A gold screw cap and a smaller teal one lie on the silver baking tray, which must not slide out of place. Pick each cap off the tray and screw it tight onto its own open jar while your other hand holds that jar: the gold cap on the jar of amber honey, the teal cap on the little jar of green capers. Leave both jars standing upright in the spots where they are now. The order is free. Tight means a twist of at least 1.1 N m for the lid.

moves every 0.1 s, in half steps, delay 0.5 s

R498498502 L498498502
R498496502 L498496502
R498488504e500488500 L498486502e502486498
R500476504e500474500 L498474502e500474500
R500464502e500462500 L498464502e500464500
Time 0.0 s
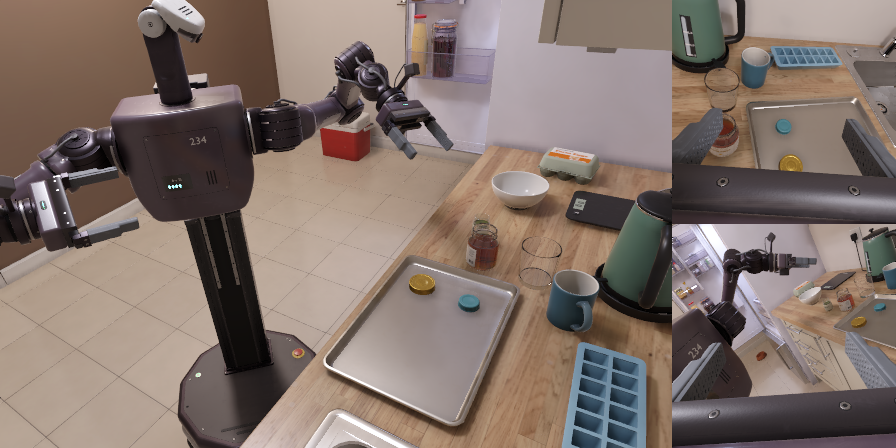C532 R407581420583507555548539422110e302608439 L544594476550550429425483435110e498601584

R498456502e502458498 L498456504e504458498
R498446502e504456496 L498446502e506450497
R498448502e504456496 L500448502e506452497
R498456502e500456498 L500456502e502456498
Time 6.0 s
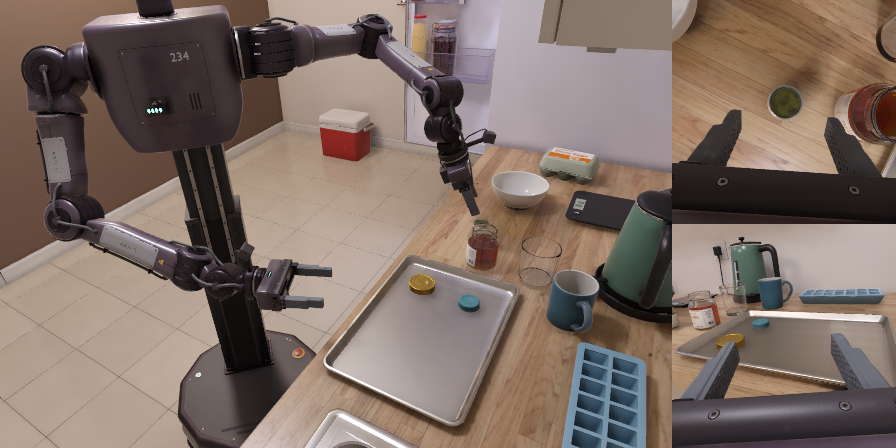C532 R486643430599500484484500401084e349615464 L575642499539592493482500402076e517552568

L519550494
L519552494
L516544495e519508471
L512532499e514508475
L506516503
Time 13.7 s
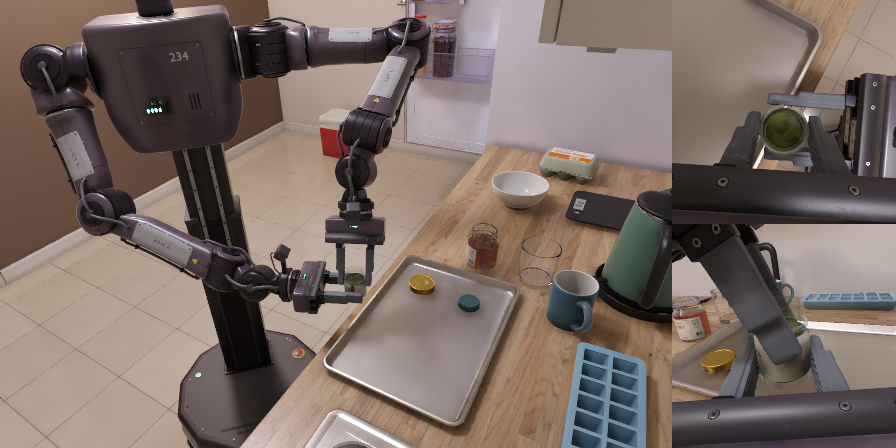C532 R504644427599500484484500401042e369611462 L499640426493592461401500516042e534548517

L499474512
L504450524500496500500
L526438542506482505500
L553442559511464513503
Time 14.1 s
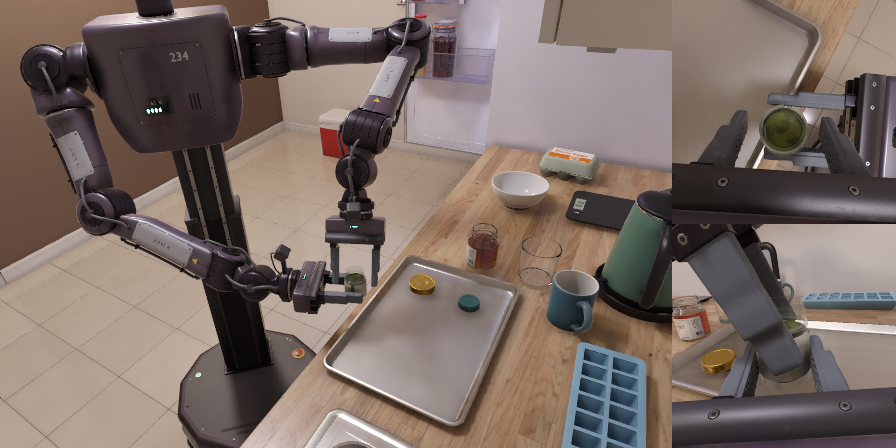C532 R504644427599500484484500401042e369611462 L499640426493592461401500516065e534548517

L581478559518442520500
L602518551524424522500
L613540536528414521500
L615542520529410519500
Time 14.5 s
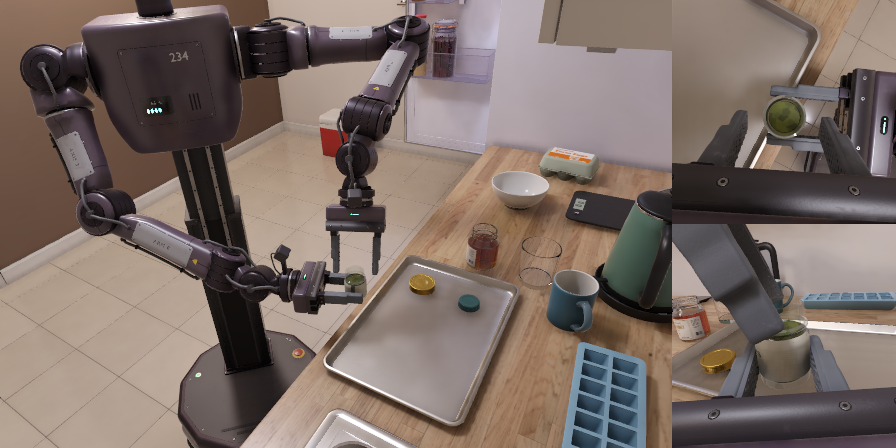C532 R504644427599500484484500401042e369611462 L501633430494592461401499513065e534547521

Re504498498 L612540500527410514500e506490430
L610538483525412508500e502488402
L605532471522416504500e494492387
L591536470520424502500e484504380
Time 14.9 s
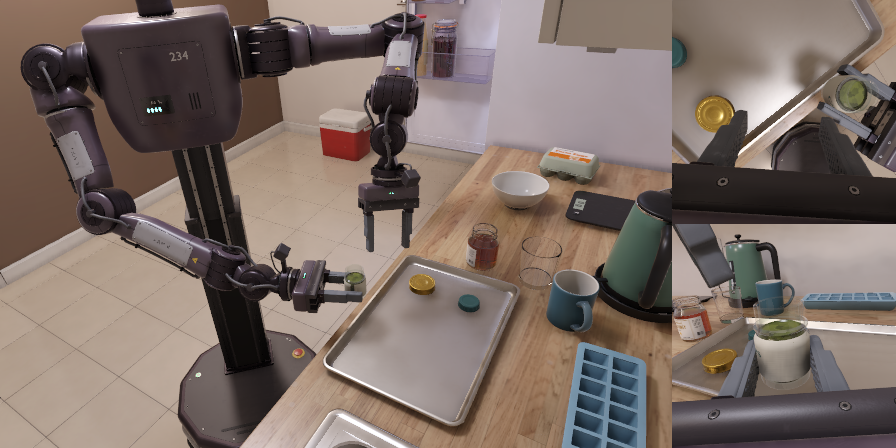C532 R504644427599500484484500401042e369611462 L520631442496596472407486465068e533547532

L567538474514444499500e479508394
L538542483508468497500e478518424
L514528495502486496500
R496496504 L502510502
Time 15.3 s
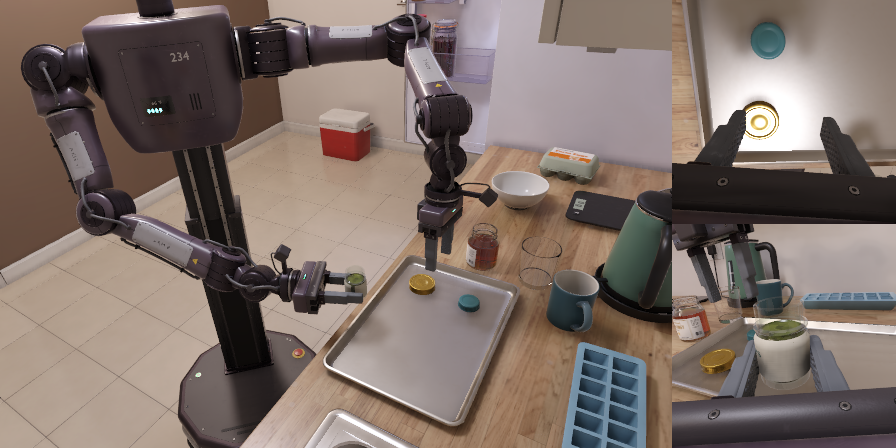C532 R504644427599500484484500401042e368611462 L543639441498599488445489417068e534546519

hold
hold
hold
hold
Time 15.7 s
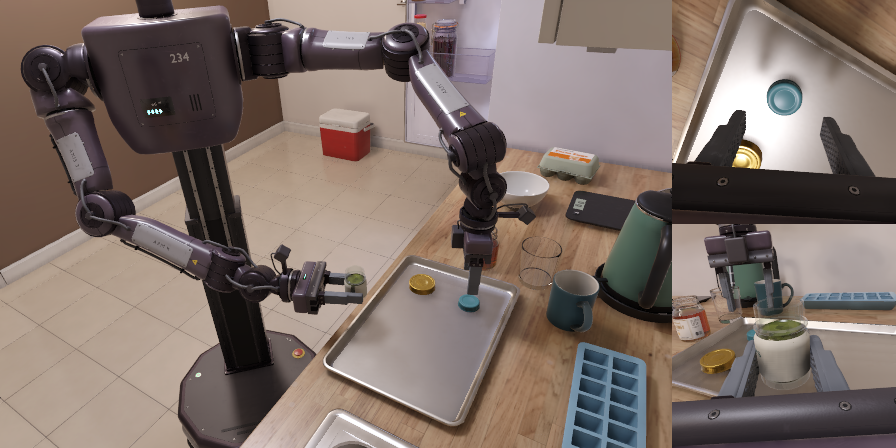C532 R504644427599500484484500401042e368612462 L558649435500600500486500401068e530547498

hold
L496496502
hold
L496496502
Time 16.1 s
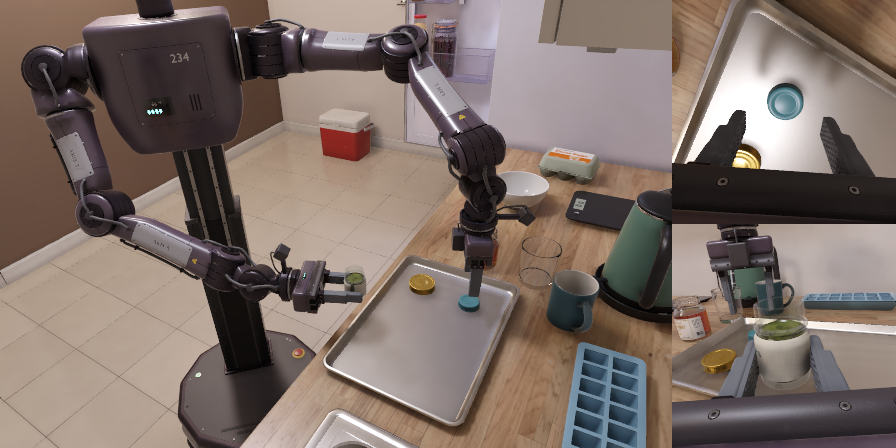C532 R504643427599500484484500401042e368612462 L559650435500600499487499401068e530548498

hold
hold
L496514502500500500497
L496532502
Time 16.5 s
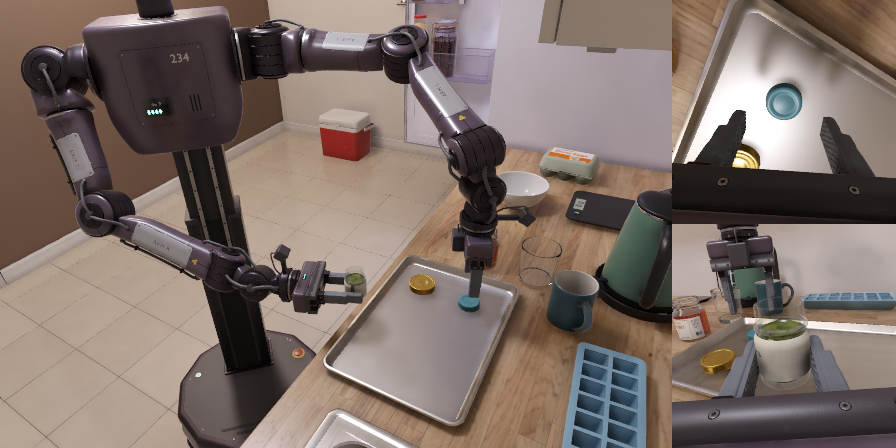C532 R504644427599500484484500401042e368612462 L559650435500600499487499401068e530548497

L498544502
L498548500
L496544502
L496532502500500500496
L498514504
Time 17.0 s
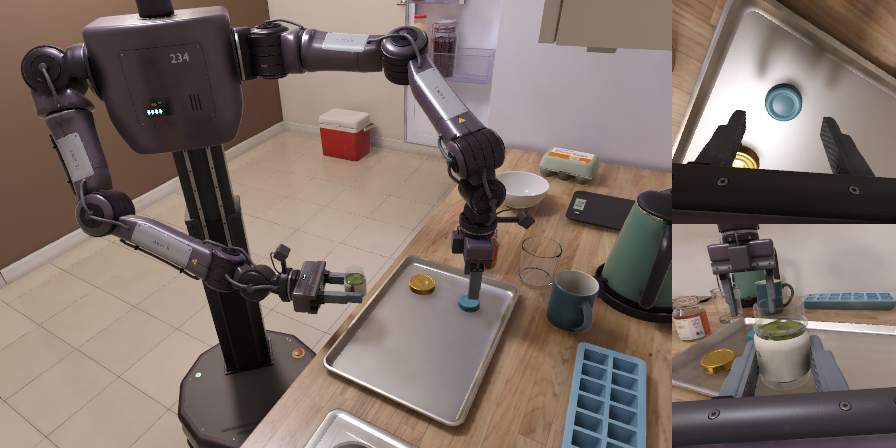C532 R504644427599500484484500401042e368612462 L558652435500600500487500401068e530549497

hold
hold
L498498502500500500460
L498498502500500500460
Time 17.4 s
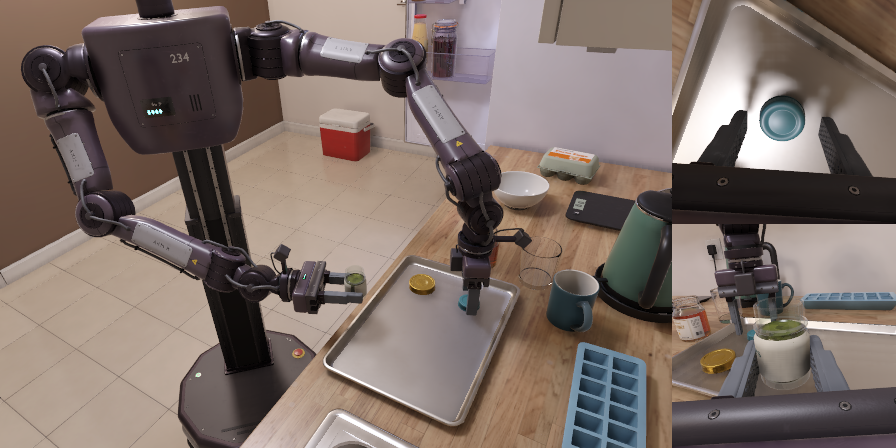C532 R504644427599500484484500401042e368612462 L559662434500600500487500401061e528554493

L496498502500500500460
L496496502500500498490
L496496502500500498490
L498498504500500500490
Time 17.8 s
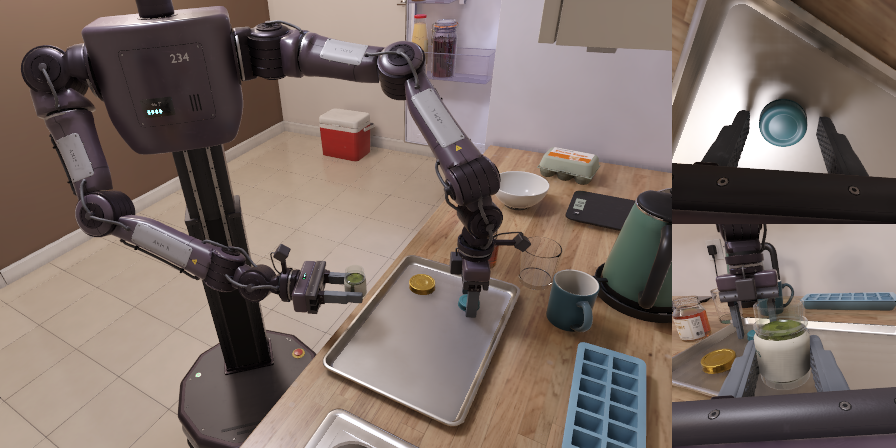C532 R504643427599500484484500401042e368612462 L559664435500600500487500401061e528555492

L498498504
hold
hold
hold
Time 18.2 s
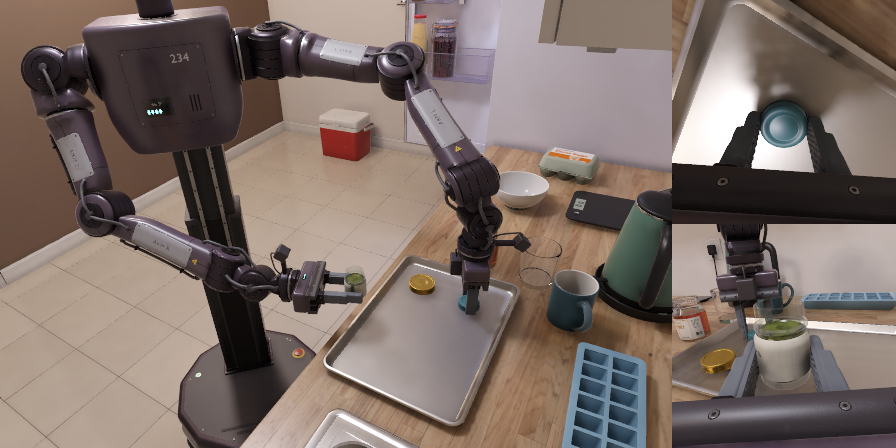C532 R504644427599500484484500401042e368612462 L558664434500600500487500401042e528555492

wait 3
L498496504
hold
hold
L496496504
hold
L496492504
L496470502
L492444501500496500500
L462424499500476500500
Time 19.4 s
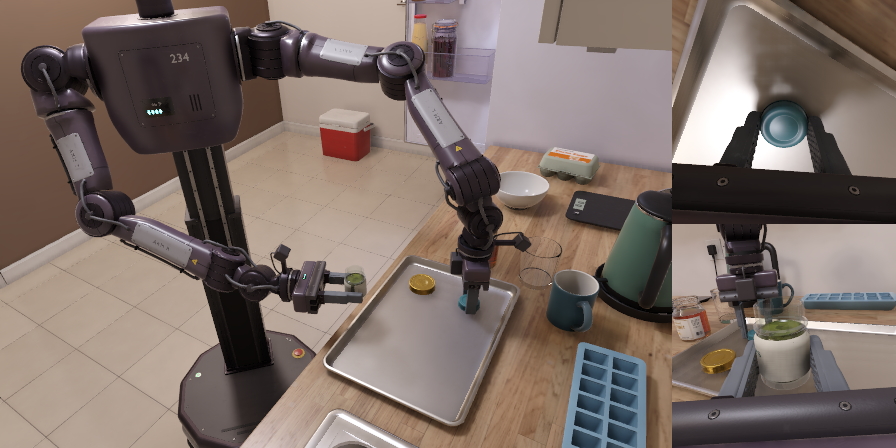C532 R504644427599500484484500401042e368612462 L559664435500600500487500401042e528555492

L428416496500452500500
L402422492500434500500
L388436490500424500500e505482512
L385442488502420502500
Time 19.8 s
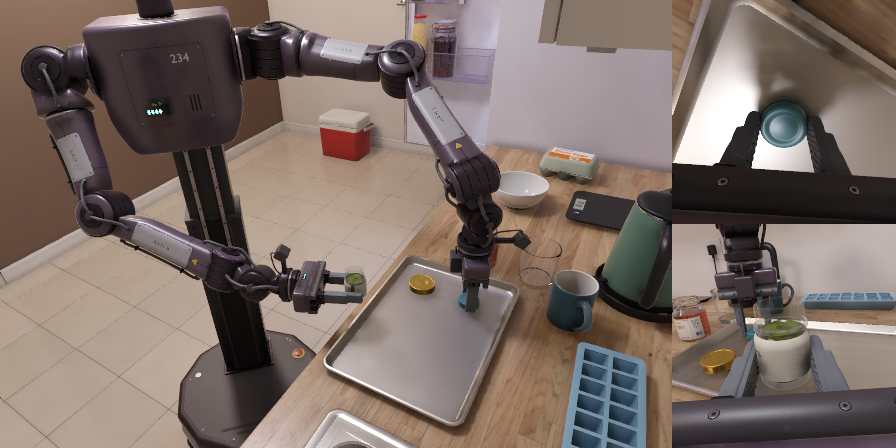C532 R504644427599500484484500401042e368612462 L558661435500600500487500401042e528554493

L383444486502420502500e495482484
L383444486500420502500e490470473
L383444488500420502500e487452467
L386450490500422502500e482450458
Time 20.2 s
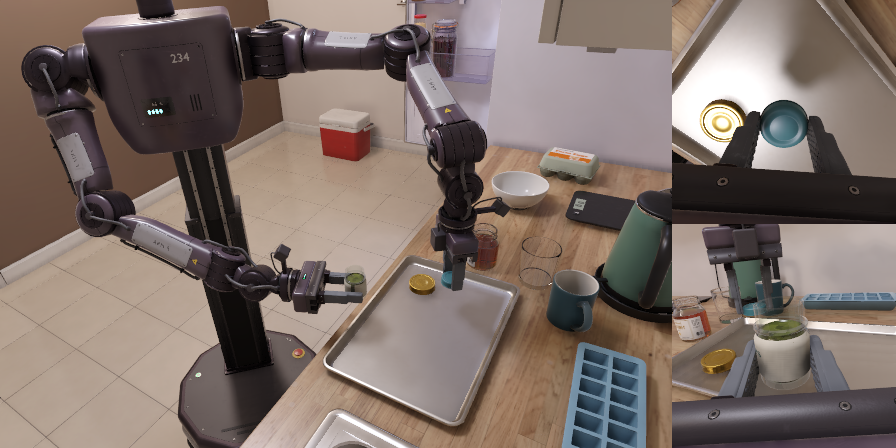C532 R504643427599500484484500401042e368612462 L545645433501600499519499402042e531548502

L398462493502428500500e478458454
L432496496502452500500e483480462
L468526497500478502500e490500477
L490526501500492502500e497508490
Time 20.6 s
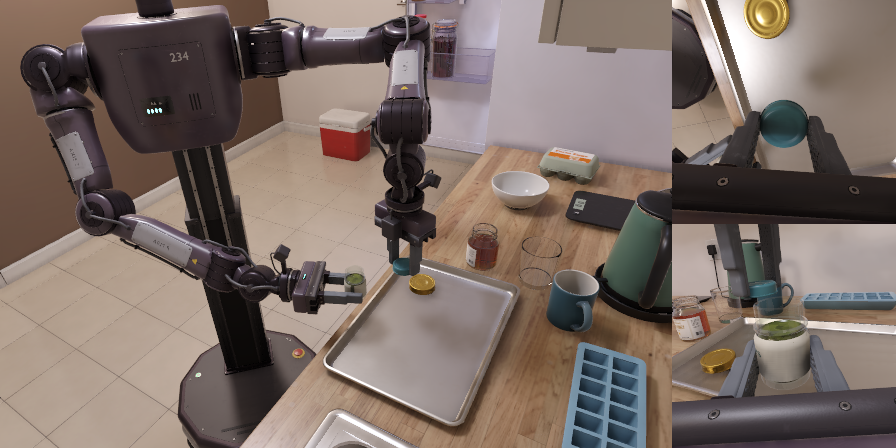C532 R504644427599500484484500401042e368611462 L521632430501600499571499430042e531543501

hold
hold
L496496502
hold
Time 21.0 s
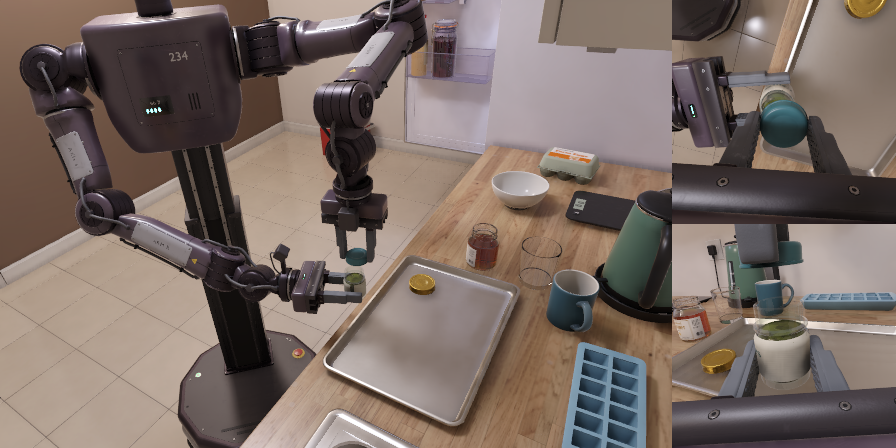C532 R503643427599500484484500401042e368611462 L500626428501600500596499472042e527534492

hold
L498498500
L498498500
L498498500
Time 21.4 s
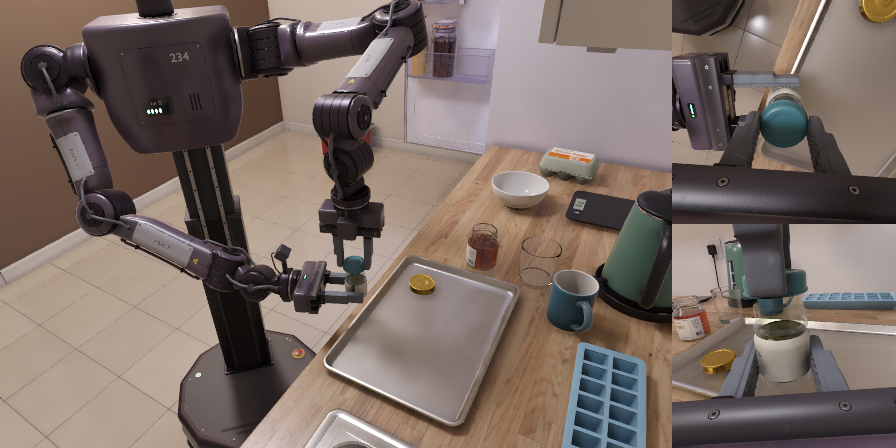C532 R504644427599500484484500401042e368611462 L500629428500600500597500475042e527535492

hold
hold
L498504502498492500500
L498510504498482500500
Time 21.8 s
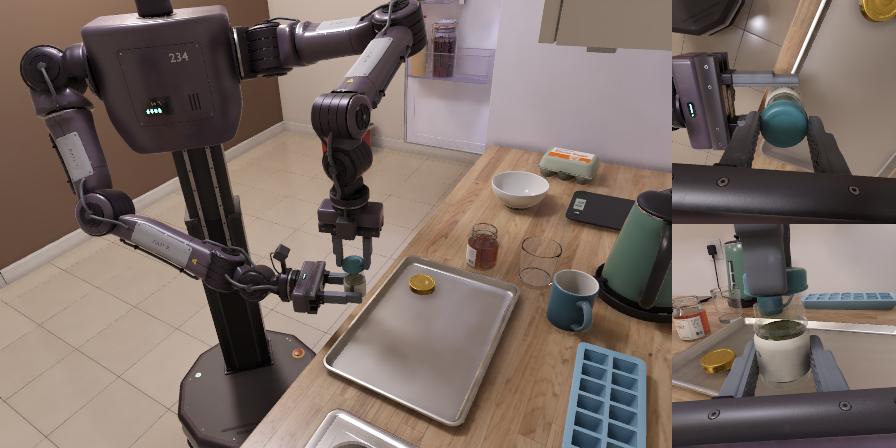C532 R504644427599500484484500401042e368611462 L499629428500600500597500475042e527535491

L498510504500474500500
L498508502500468500500
L498504502500460500500
L498502502500456500500
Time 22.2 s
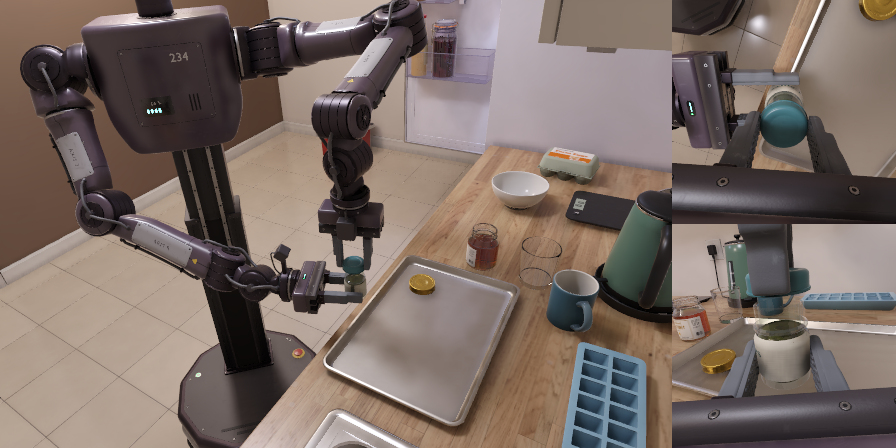C532 R504643427599500484484500401042e368611462 L499629427500600500597500476042e527535491

L498500504500454500500
L498500504500454500500
L496500502500458500500e497498494
L496502502500466500500
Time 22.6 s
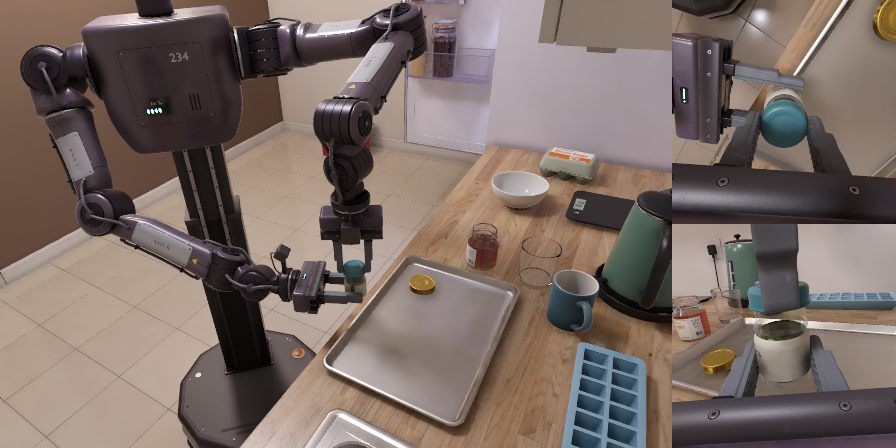C532 R504644427599500484484500401042e368611462 L499632428500600500600500497042e527537491

L496504502500480500500
L498506502
hold
L498500502
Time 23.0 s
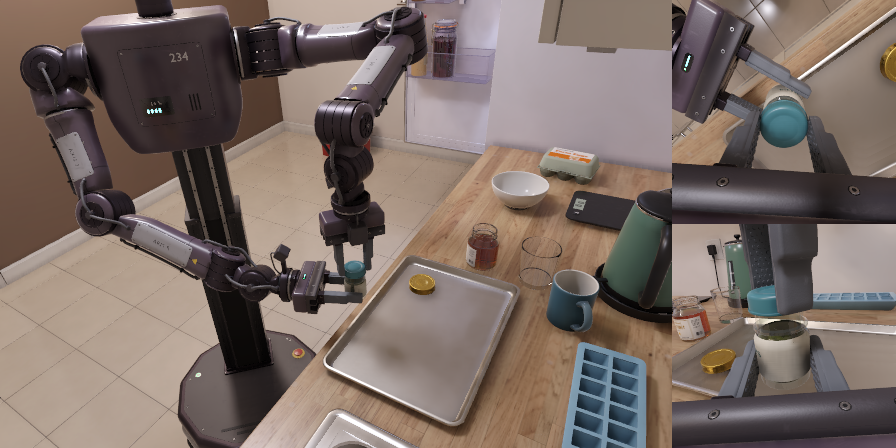C532 R504644427599500484484500401042e368611462 L500632428500600500595500531042e527539492

hold
hold
L498500502498504500500
L498500502498526500500
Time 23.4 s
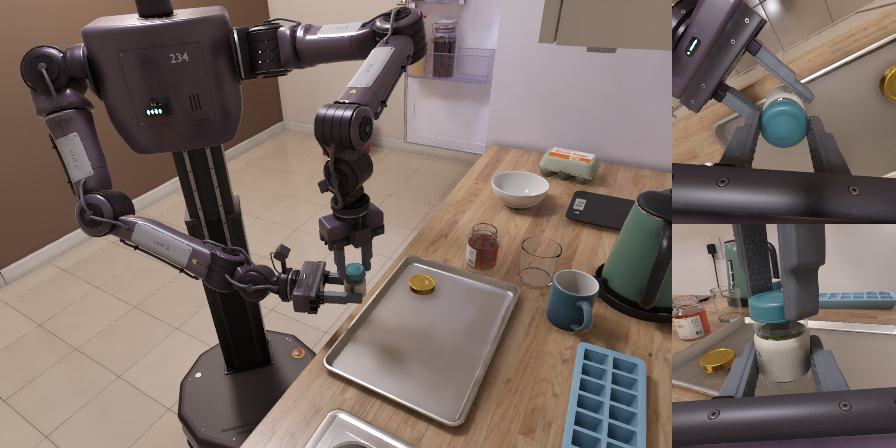C532 R504644427599501484484500401042e368612462 L499634428500600500590500543042e527539491

L498500502500552500500
L498500502500576500500
L496498502500594500500e495488492
L496498502498602500500
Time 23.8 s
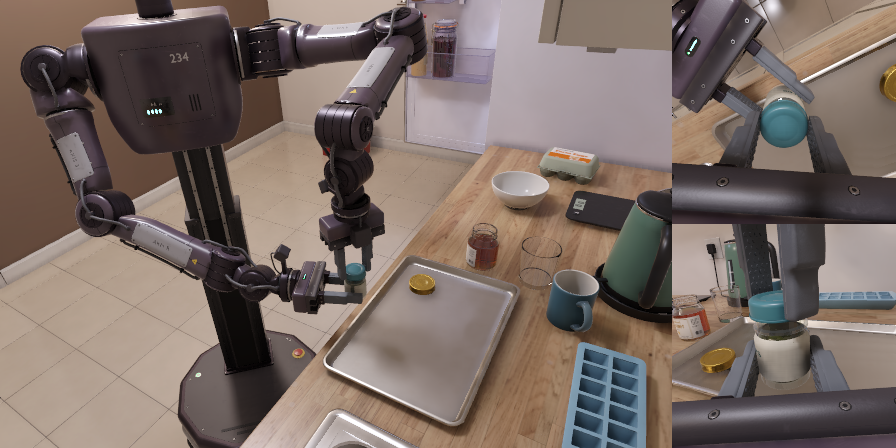C532 R504644427599501484484500401042e368612462 L499634428500600500590500543042e527539491

L496500502498602500500
L498500502500602500500e495488492
L498498502500602500500
L498498502500602500500
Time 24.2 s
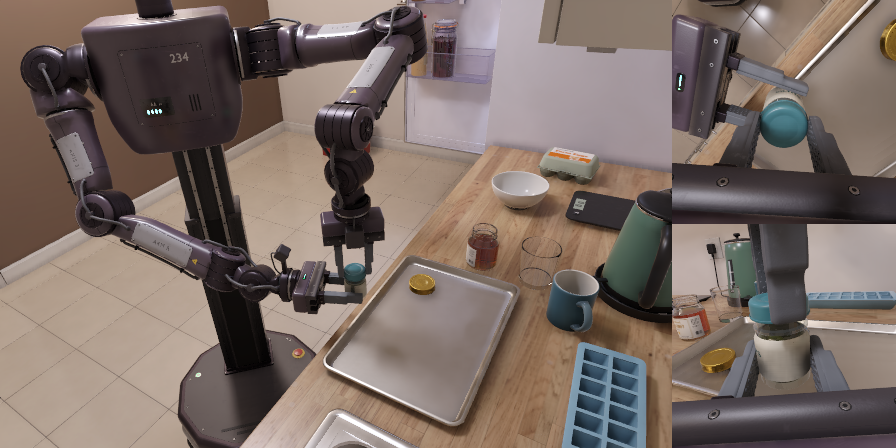C532 R504644427599501484484500401042e368612462 L500634428500600500600500509042e527538491

L498498502500604500500e493486491
R498498504500498500490 L498498502500606498500e495492492
R496498504500496500490 L496498502500608498500
R496498504500494500490 L494498501500610500500
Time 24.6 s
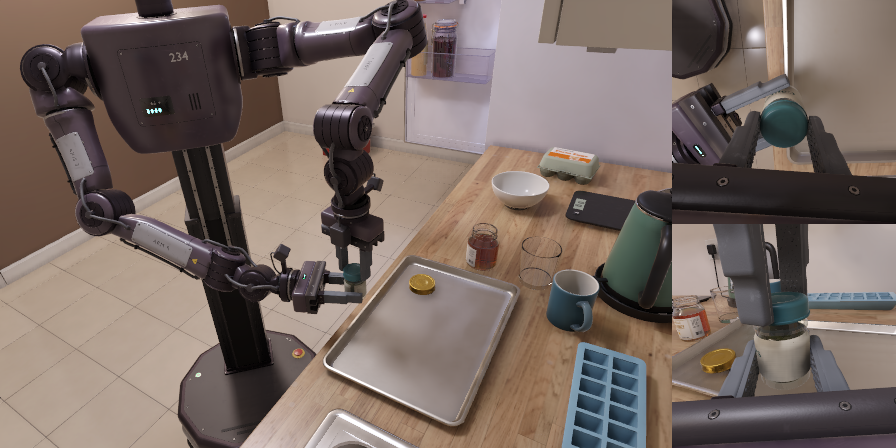C532 R504644427599500484484500401042e368611462 L500634428500600500572500430042e526535490

L496498502500610500500
R498498504500494500490 L498498504500610500500e500508498
R498498504500494500490 L498498502498606500500
R498498504500494500490 L500498504500608500500
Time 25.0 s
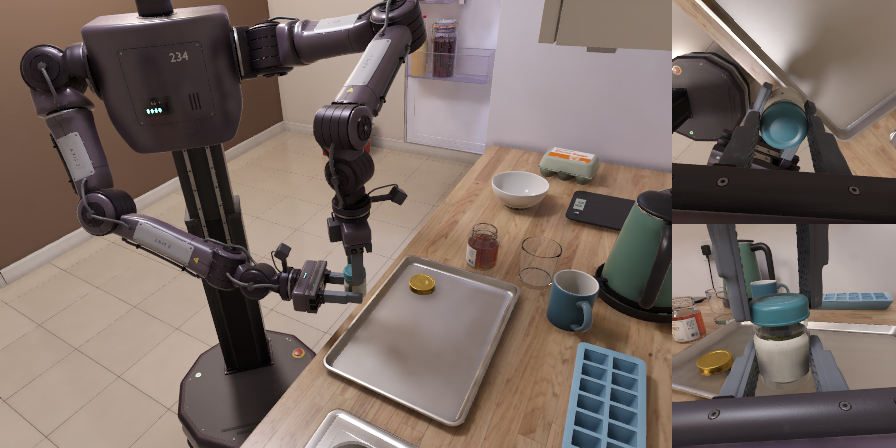C532 R504644427598500481481500402041e369612463 L500634428500600500506500400043e526533490

L498496504500602500500e498504496
R494498499500498498490 L496498502500564500500
R496498502500496498490 L498498504
R496498502500496500490
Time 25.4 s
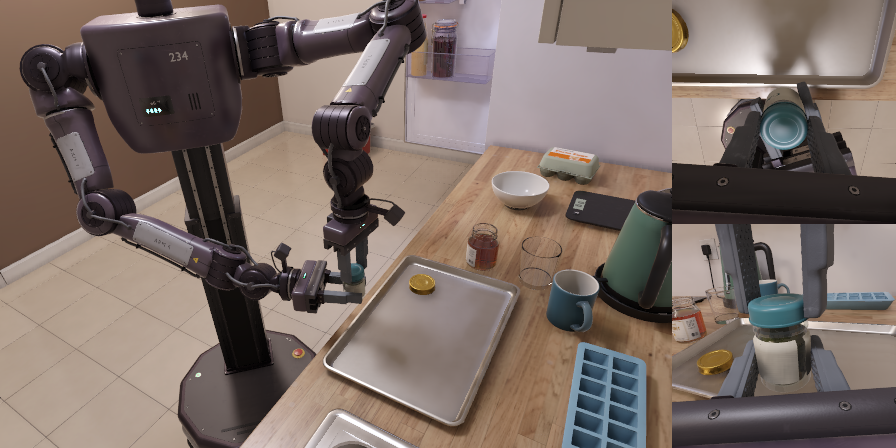C532 R504644427598501481481500402043e369611463 L499634427500600500434500425042e526533489

hold
L498498504500504498500
hold
hold
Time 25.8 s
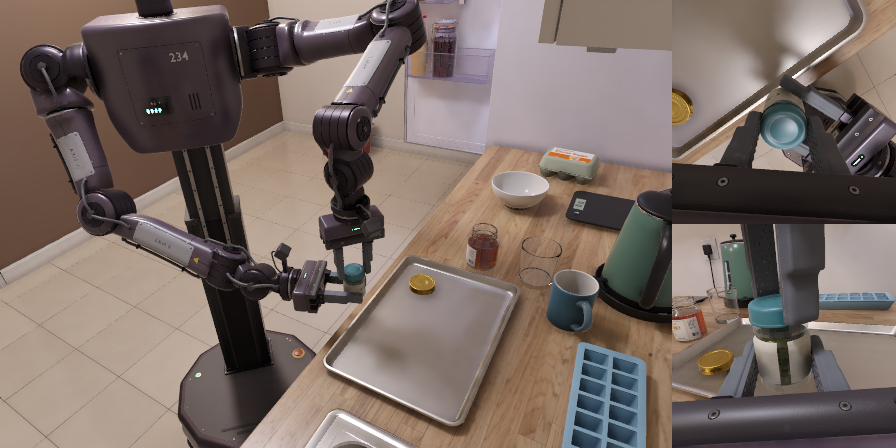C532 R504644427598500482482500402043e369611463 L499634427500600500404500471042e526534490

R496498502
hold
L500498504
R496498502500496500531
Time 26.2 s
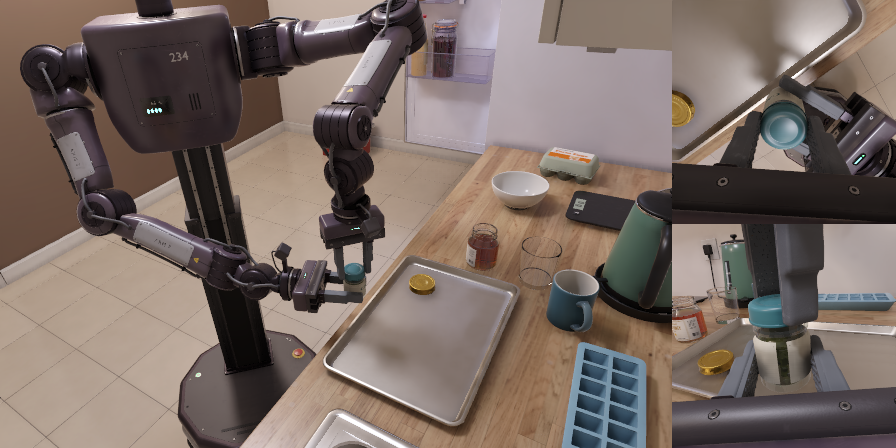C532 R504643427598500482482499402042e369611463 L499634427500600500404500472042e526534490

hold
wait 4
R494498503 L498496502500498500500
R479498506
R461498509
